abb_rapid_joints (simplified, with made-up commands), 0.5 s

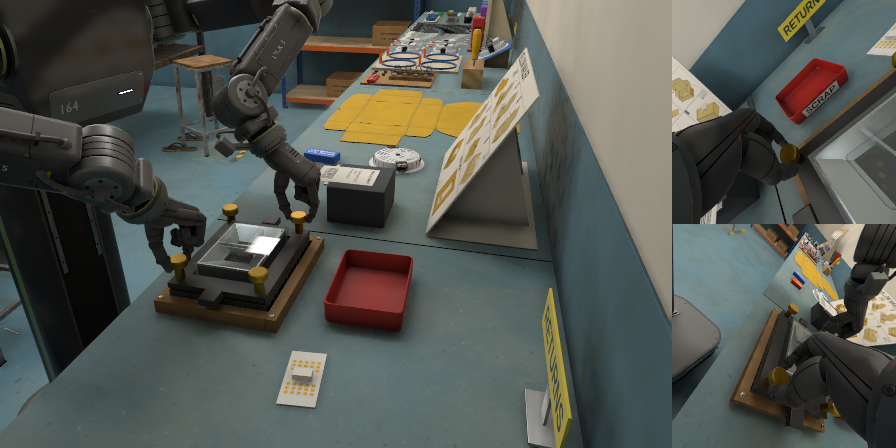R joints 104 57 -123 114 119 -41 -55, 423 -155 76, 1 -2 -100, -3 100 -2, 10, tips 14 24 104, 13 57 105, 5 37 53, -8 35 48, -18 34 43. L joints 104 19 -122 111 56 -72 117, 499 44 76, -1 -1 -100, -97 -23 2, 11, tips 11 -23 104, 13 -56 105, 5 -38 53, -8 -36 47, -18 -35 43. Torso joints 659. Base. Camera 929 -600 473, -43 77 -47, 87 49 -1
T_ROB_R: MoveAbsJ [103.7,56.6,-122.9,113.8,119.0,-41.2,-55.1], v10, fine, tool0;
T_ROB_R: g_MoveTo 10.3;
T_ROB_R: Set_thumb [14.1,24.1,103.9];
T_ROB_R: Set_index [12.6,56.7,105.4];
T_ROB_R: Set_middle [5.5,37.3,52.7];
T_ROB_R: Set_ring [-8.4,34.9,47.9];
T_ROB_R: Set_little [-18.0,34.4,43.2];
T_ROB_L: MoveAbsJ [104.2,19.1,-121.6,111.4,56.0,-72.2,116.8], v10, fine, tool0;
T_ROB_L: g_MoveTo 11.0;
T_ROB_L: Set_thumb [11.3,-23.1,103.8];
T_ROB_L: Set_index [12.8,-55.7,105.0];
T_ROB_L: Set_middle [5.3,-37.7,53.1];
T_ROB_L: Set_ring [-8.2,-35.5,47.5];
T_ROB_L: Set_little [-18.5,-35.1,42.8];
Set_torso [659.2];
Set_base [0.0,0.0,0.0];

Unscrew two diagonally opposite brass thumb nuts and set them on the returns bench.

T_ROB_R: MoveAbsJ [96.3,46.2,-113.8,98.6,130.8,-69.6,-96.5], v150, fine, tool0;
T_ROB_R: g_MoveTo 0.0;
T_ROB_R: Set_thumb [12.5,34.7,100.9];
T_ROB_R: Set_index [15.0,41.6,100.9];
T_ROB_R: Set_middle [5.4,36.8,53.4];
T_ROB_R: Set_ring [-8.4,34.9,47.8];
T_ROB_R: Set_little [-17.8,34.3,43.2];
T_ROB_L: MoveAbsJ [111.8,0.0,-131.2,95.9,87.8,-78.8,146.0], v200, fine, tool0;
T_ROB_L: g_MoveTo 0.0;
T_ROB_L: Set_thumb [16.0,-36.9,100.0];
T_ROB_L: Set_index [14.8,-42.5,100.8];
T_ROB_L: Set_middle [5.3,-37.7,53.0];
T_ROB_L: Set_ring [-8.3,-35.1,47.8];
T_ROB_L: Set_little [-18.2,-35.1,42.8];
Set_base [0.2,0.0,0.0];
